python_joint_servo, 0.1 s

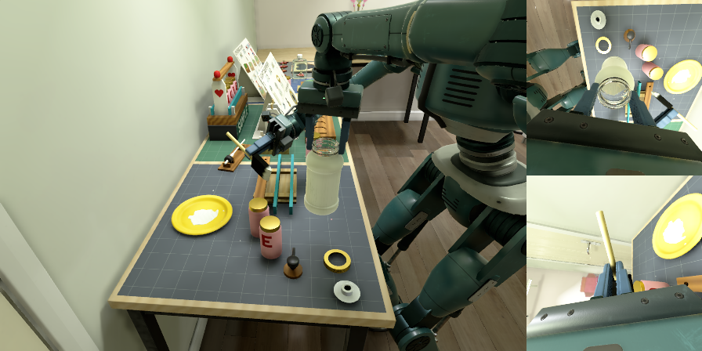R joints 21 47 -44 117 -2 -24 115, 526 -123 939, 84 51 -16, 11 -45 -89, 9. L joints 114 25 -101 109 -70 81 -40, 387 46 1026, 1 -3 -100, 87 -50 2, 54. Torso joints 379. Base. Camera 586 569 1316, -11 -83 -54, -99 16 -5
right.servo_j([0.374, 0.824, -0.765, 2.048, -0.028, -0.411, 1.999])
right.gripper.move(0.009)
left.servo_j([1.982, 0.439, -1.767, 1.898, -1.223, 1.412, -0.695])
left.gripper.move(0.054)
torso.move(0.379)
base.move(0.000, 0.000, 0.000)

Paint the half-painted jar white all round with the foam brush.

right.servo_j([0.571, 0.919, -0.922, 1.970, 0.104, -0.366, 1.883])
right.gripper.move(0.000)
left.servo_j([1.983, 0.439, -1.765, 1.897, -1.222, 1.414, -0.695])
left.gripper.move(0.044)
